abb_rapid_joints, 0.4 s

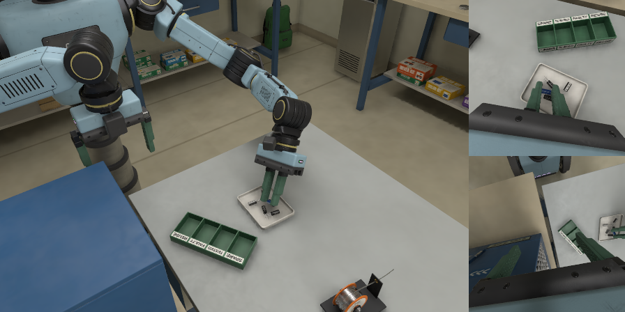R joints 95 14 -79 79 -88 103 -114, 485 -40 230, 0 0 -100, 0 100 0, 110. L joints 52 35 -41 68 78 -72 114, 602 240 38, 30 -51 -81, -95 -23 -20, 20. Torso joints 287. Camera 1072 -143 684, -65 40 -64, 55 83 -4
T_ROB_R: MoveAbsJ [94.9,14.4,-78.6,79.1,-87.6,103.2,-114.4], vmax, fine, tool0;
T_ROB_R: g_MoveTo 110.0;
T_ROB_L: MoveAbsJ [51.5,35.4,-41.3,68.2,78.1,-71.6,114.1], vmax, fine, tool0;
T_ROB_L: g_MoveTo 19.6;
Set_torso [287.5];

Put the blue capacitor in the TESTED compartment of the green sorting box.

T_ROB_L: MoveAbsJ [57.1,33.0,-44.6,67.6,75.9,-77.5,109.5], vmax, fine, tool0;
T_ROB_L: g_MoveTo 17.2;
